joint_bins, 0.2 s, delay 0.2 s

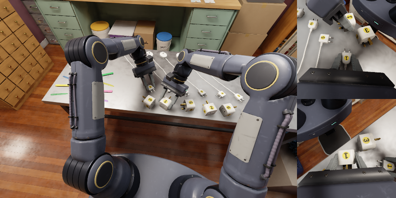R joints -21 48 2 81 7 80 52, 412 18 29, -50 26 -83, 46 89 0, 49. L joints -3 51 -3 67 11 89 48, 503 115 18, -44 -44 -79, -71 71 0, 31. Torso joints 373. Camera 44 17 576, 56 13 -82, 23 -97 0

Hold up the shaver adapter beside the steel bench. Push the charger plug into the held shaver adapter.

123 119 122 135 131 117 149 92 127 125 128 128 128 131 130 0 128
